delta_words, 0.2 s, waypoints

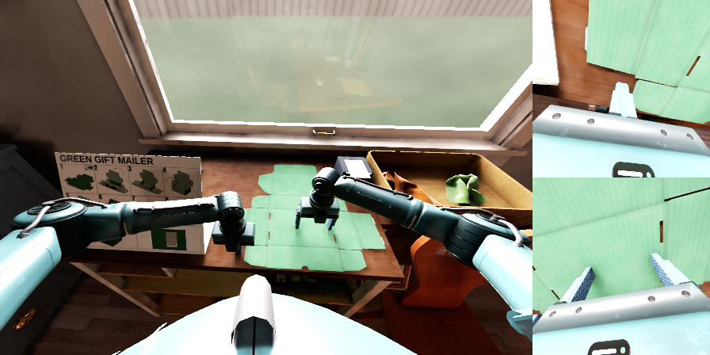R 163 557 371, 0 100 1, 100 0 -5, 100. L -87 560 283, 0 100 0, 100 0 -5, 0. Base. Camera 572, 0 67 74, 100 0 0

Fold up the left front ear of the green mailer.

R down 16 tipaway 0 L right 13 down 2 away 1 tipright 1 B500500500
